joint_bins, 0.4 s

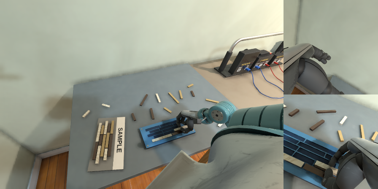R joints -47 30 36 127 54 -56 26, 238 -410 871, 0 40 -92, 89 -43 -19, 1, tips 18 35 106, 19 57 108, 7 45 63. L joints 97 28 -27 108 68 -103 107, 461 95 1454, 22 -83 -51, -94 -32 11, 96, tips 15 12 123, 21 -106 124, 4 -106 125. Torso joints 370. Base. Head -41 44. Camera 110 -53 1430, 54 -47 -70, -65 -76 0

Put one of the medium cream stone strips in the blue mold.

130 128 126 127 126 128 129 1 128 128 128 128 128 128 128 128 128 128 128 128 128 128 128 128 255 128 128 128 128 128 128 128 128 128 128 128 128 128 128 128
